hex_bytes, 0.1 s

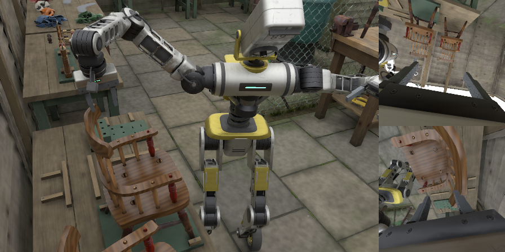R -243 491 786, 2 98 19, -92 10 -38, 56. L 587 517 852, -84 34 -42, 45 0 -89, 110. Base. Camera 1089, 2 58 81, 100 -3 0

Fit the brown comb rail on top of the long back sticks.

7907098308008008007D1800800800800800800000800800800
